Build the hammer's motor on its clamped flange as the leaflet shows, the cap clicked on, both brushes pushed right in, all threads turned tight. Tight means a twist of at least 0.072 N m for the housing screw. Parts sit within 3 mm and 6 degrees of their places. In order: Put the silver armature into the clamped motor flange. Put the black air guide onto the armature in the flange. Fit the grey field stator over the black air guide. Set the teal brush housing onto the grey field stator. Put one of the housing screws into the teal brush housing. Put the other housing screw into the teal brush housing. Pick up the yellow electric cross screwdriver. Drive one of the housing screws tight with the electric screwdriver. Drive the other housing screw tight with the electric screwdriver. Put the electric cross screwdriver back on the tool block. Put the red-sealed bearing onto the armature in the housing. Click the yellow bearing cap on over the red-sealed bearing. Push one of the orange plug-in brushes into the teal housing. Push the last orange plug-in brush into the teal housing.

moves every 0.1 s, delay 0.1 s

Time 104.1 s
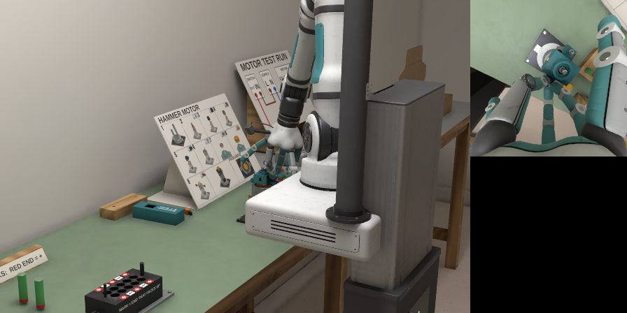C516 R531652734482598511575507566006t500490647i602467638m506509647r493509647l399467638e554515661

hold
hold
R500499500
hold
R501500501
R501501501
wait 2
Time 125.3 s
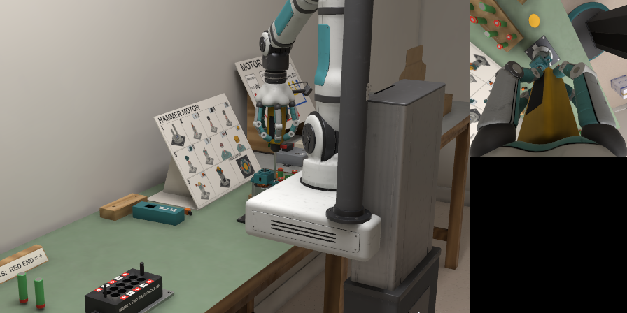C516 R529625735501600501449501414037t500472645i526488645m519520645r495524643l477496644e556513650

hold
Ri450522447m465461448r514453453l550505449
hold
Rt501543467i450523447r513452453
hold
Rt501543467i450523446r512451453l551504449
R501504500500498500500
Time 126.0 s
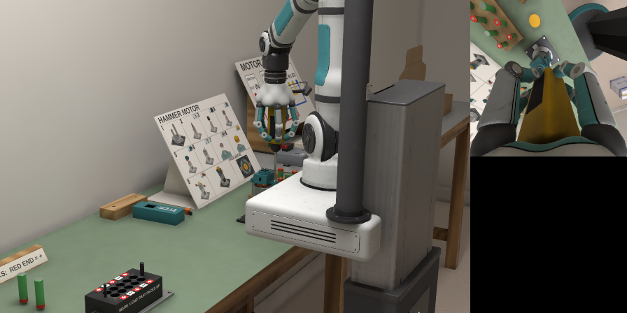C516 R529625735501600501450501414037t500472645i527488645m519520645r495524643l477496644e556513650

R501501500500492500500
R501500500500490500500t501543467i450524445m466461449r512451453l551504448
R501498500500491501500
R501492500500495501500t501544466i450522445m471460450r514452452l551509447
R500484501500499500500t501544466m477459453l551512447
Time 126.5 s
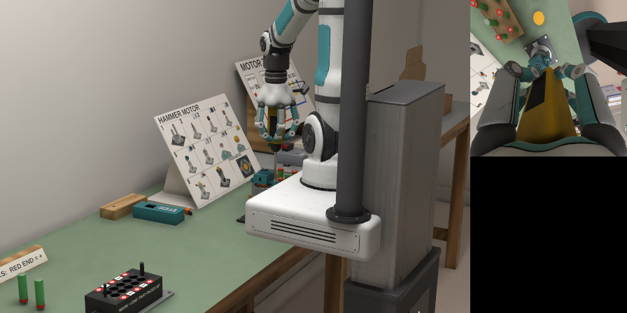C516 R530624735500600501465501406034t500471645i526492645m508521644r490521644l476491645e556513649

R498472502i450516448m478459452r525458450l549519447
R495460504
R487462506501505500500i450515449r527459448l550519445
R475480514500509500500
R470499519499512500500t500544467m480458452l551516446
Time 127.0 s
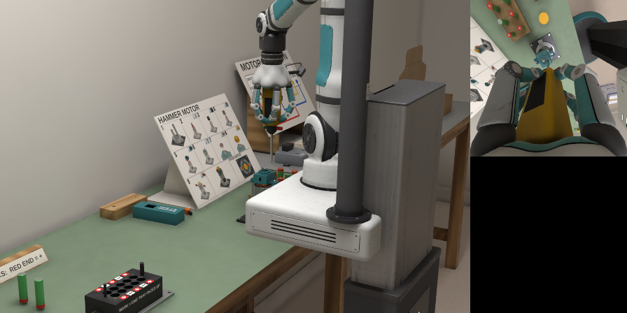C516 R525611737500600502461502408034t500471645i525492644m506522643r489521645l475492645e557513646

R474517517499512500500
R484524510500509500500
R494521503
R500513500
hold
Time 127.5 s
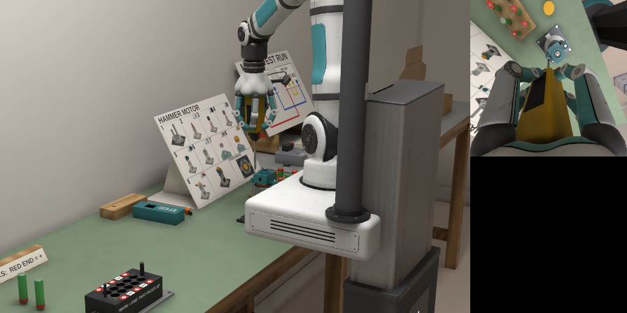C516 R515620743501600500448501415034t500471645i525492645m505522643r489521645l475491645e552514658

hold
hold
R501499499
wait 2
R501501499500500501500
R501503498501500501500
